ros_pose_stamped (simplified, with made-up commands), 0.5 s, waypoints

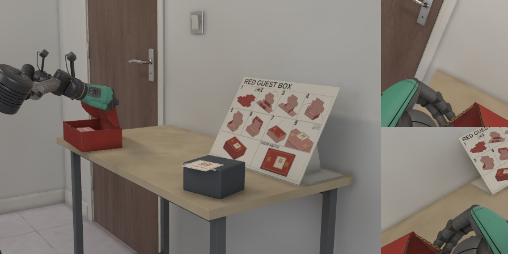R 522 -125 917, 51 70 -50, 81 -59 1, 0, tips 15 40 124, 24 54 125, 6 54 125, -10 40 60, -21 40 55. L 529 138 916, 49 -73 -49, -83 -55 -1, 0, tips 15 -40 124, 24 -55 125, 6 -54 125, -10 -41 57, -21 -41 52. Base. Camera -123 -1704 1146, 52 84 -18, 85 -52 1
right_pose: {position: {x: 0.5220, y: -0.1249, z: 0.9167}, orientation: {x: -0.770, y: -0.396, z: -0.447, w: 0.224}}
right_gripper: {position: 0.0000}
right_thumb: {thumb_x: 0.0150, thumb_y: 0.0396, thumb_z: 0.1238}
right_index: {index_x: 0.0238, index_y: 0.0535, index_z: 0.1252}
right_middle: {middle_x: 0.0055, middle_y: 0.0536, middle_z: 0.1245}
right_ring: {ring_x: -0.0098, ring_y: 0.0399, ring_z: 0.0605}
right_little: {little_x: -0.0211, little_y: 0.0395, little_z: 0.0547}
left_pose: {position: {x: 0.5292, y: 0.1384, z: 0.9163}, orientation: {x: 0.759, y: -0.409, z: 0.448, w: 0.236}}
left_gripper: {position: 0.0000}
left_thumb: {thumb_x: 0.0148, thumb_y: -0.0397, thumb_z: 0.1238}
left_index: {index_x: 0.0241, index_y: -0.0548, index_z: 0.1251}
left_middle: {middle_x: 0.0063, middle_y: -0.0543, middle_z: 0.1252}
left_ring: {ring_x: -0.0096, ring_y: -0.0409, ring_z: 0.0573}
left_little: {little_x: -0.0215, little_y: -0.0406, little_z: 0.0523}
base: {forward: 0.0000, left: 0.0000, turn_left: 0.000}

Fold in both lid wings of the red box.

right_pose: {position: {x: 0.5156, y: -0.1019, z: 0.9166}, orientation: {x: -0.800, y: -0.326, z: -0.467, w: 0.186}}
right_thumb: {thumb_x: 0.0170, thumb_y: 0.0578, thumb_z: 0.1163}
right_index: {index_x: 0.0209, index_y: 0.0437, index_z: 0.1215}
right_middle: {middle_x: 0.0051, middle_y: 0.0460, middle_z: 0.1213}
right_ring: {ring_x: -0.0097, ring_y: 0.0416, ring_z: 0.0561}
right_little: {little_x: -0.0215, little_y: 0.0414, little_z: 0.0509}
left_pose: {position: {x: 0.5259, y: 0.1197, z: 0.9166}, orientation: {x: 0.784, y: -0.358, z: 0.461, w: 0.211}}
left_thumb: {thumb_x: 0.0170, thumb_y: -0.0574, thumb_z: 0.1165}
left_index: {index_x: 0.0212, index_y: -0.0466, index_z: 0.1213}
left_middle: {middle_x: 0.0054, middle_y: -0.0435, middle_z: 0.1196}
left_ring: {ring_x: -0.0103, ring_y: -0.0436, ring_z: 0.0556}
left_little: {little_x: -0.0212, little_y: -0.0407, little_z: 0.0521}
base: {forward: 0.0001, left: -0.0001, turn_left: 0.000}
